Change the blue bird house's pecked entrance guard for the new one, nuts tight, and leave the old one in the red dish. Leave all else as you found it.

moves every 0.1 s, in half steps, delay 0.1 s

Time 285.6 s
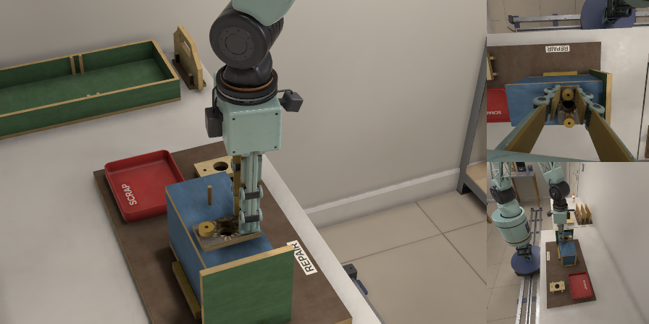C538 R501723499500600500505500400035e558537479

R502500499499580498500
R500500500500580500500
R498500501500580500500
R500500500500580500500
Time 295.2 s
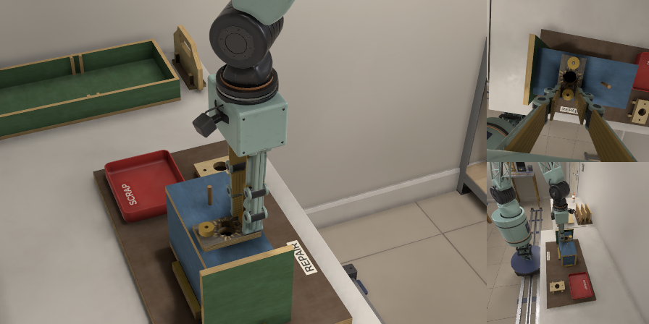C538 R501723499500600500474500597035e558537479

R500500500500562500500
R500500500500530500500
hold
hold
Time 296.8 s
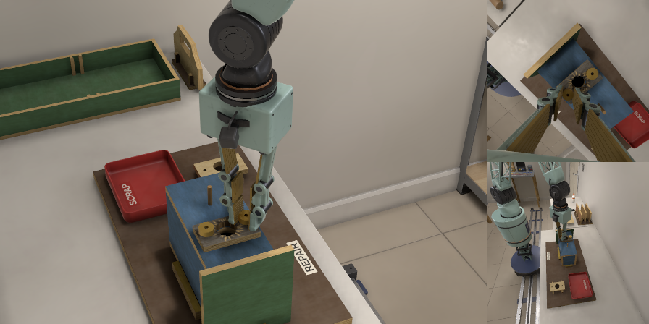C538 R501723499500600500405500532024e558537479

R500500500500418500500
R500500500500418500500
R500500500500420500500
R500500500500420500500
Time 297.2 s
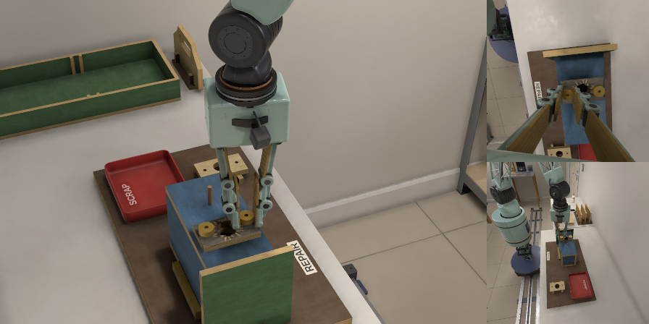C538 R501723499500600500404500471024e558537479

R500500500500418500500
R500500500500418500500
R500500500500420500500
R500500500500420500500
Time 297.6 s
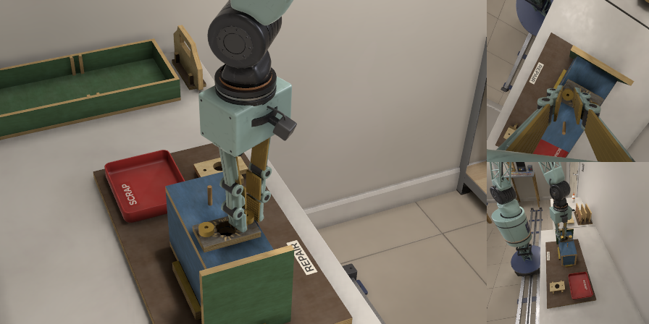C538 R501723499500600500438500421024e558537479

R500500500500418500500
R500500500500418500500
R500500500500420500500
R500500500500420500500
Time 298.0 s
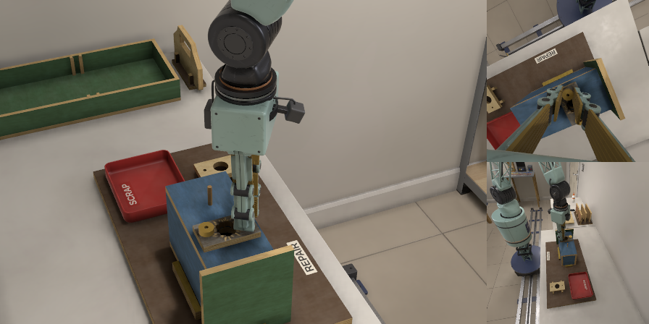C538 R501723499500600500495500400024e558537479

R500500500500418500500
R500500500500418500500
R500500500498418501500
R500500500500418500500
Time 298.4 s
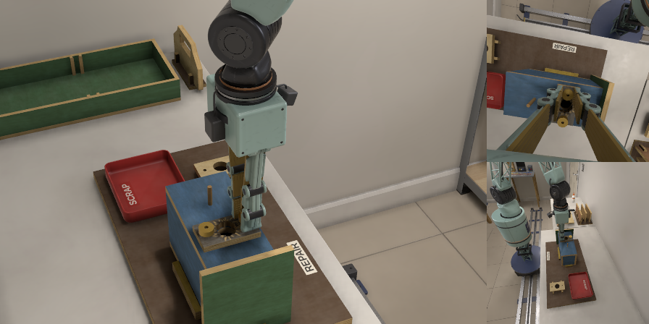C538 R501723499500600500554500416024e558537479

R500500500500420500500
R500500500500420500500
R500500500500418500500
R500500500500418500500
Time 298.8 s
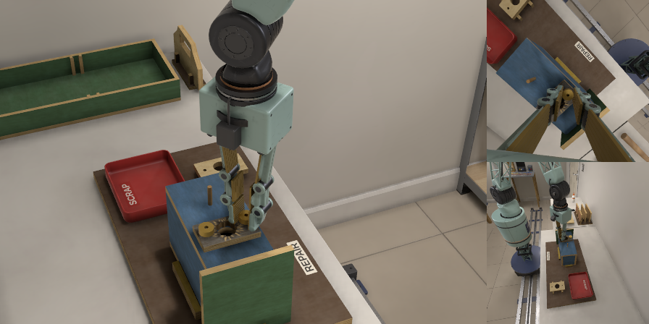C538 R501722499500600500590500455024e558537479

R500500500500418500500
R500500500500418500511
R500500500500440500500
R500500500500474500500
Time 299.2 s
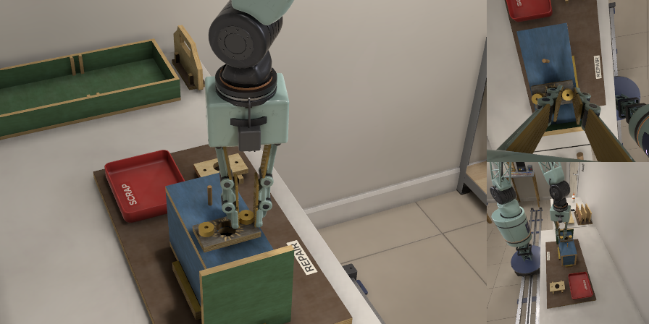C538 R501722499500600500598500518025e558537479

hold
hold
R500500500500522500500
R500500500500554500500
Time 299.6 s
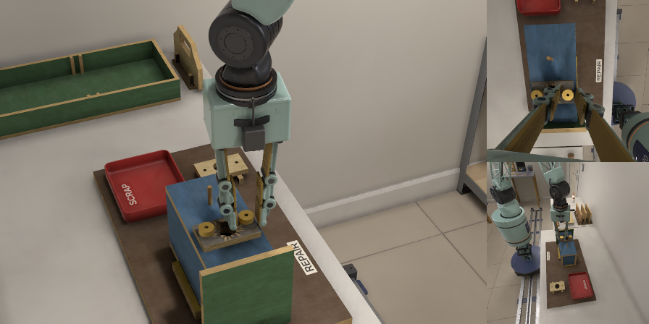C538 R501722499500600500599500514035e558537479

R500500500500576500500
R500500500500582500500
R500500500500582500500
R500500500500582500500
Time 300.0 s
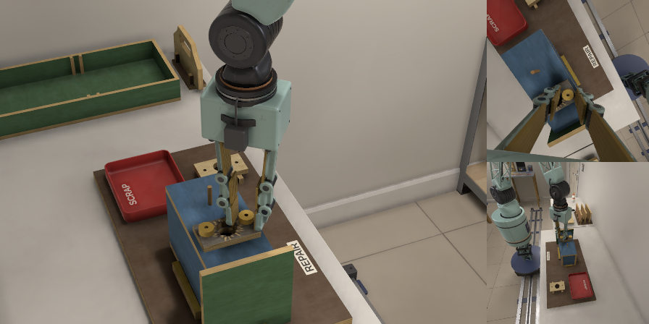C538 R501722499500600500590500456035e558537479

R500500500500580500500
R500500500500580500500
R500500500500582500500
R500500500500582500500
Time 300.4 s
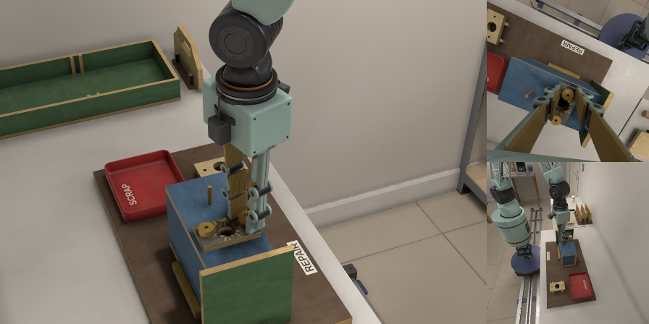C538 R501722499500600500555500416035e558537479

R500500500500582500500
R500500500500580500500
R500500500500580500500
R500500500500582500500
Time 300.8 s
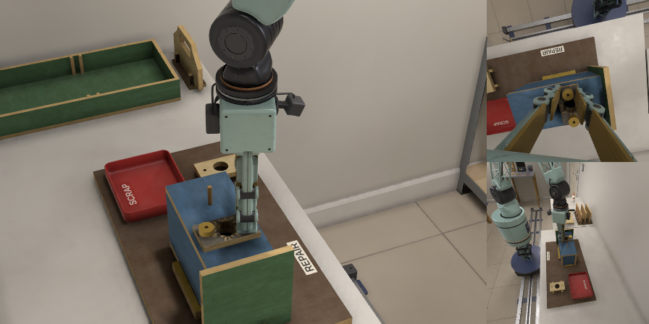C538 R501722499500600500496500400035e558537479

R500500500500582500500
R500500500500580500500
R500500500500580500500
R500500500500582500500
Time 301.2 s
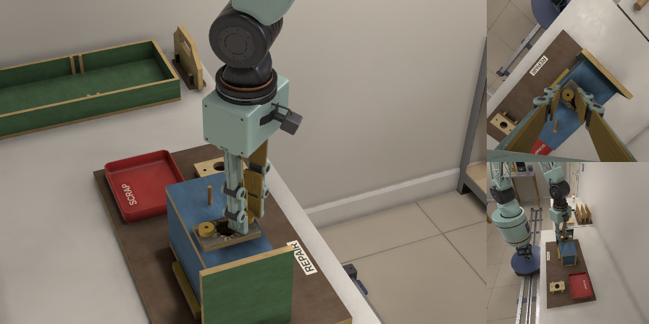C538 R501722499500600500433500426035e558537479

R500500500500582500500
R500500500500580500500
R500500500500580500500
R500500500500582500500
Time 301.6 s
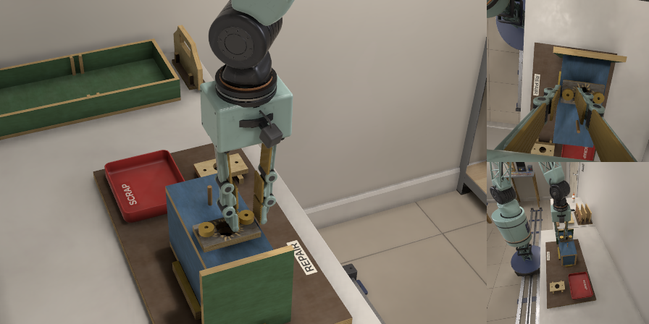C538 R501722499500600500402500478035e558537479

R500500500500582500500
R500500500500580500500
R500500500500580500500
R500500500500582500500
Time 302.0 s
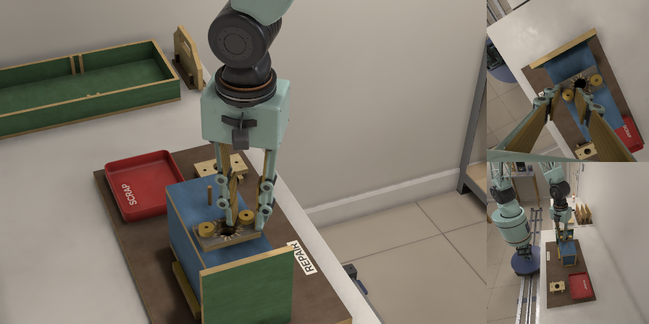C538 R501722499500600500408500539035e558537479

R500500500500582500500
R500500500500580500500
R500500500500580500500
R500500500500582500500
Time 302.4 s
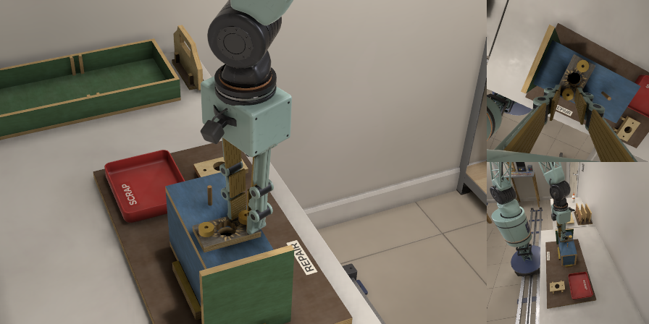C538 R501723499500600500447500585035e558537479

R500500500501582502500
R500500500501580502500
R500500500500570500500
R500500500500540500500
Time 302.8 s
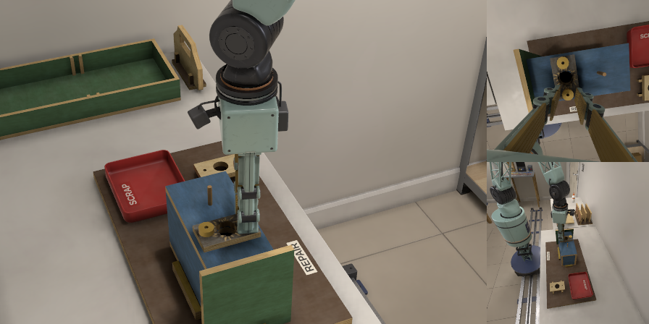C538 R501722499500600500504500600035e558537479

R500500500500512500500
hold
hold
R500500500500500500474
R500500500500494500500
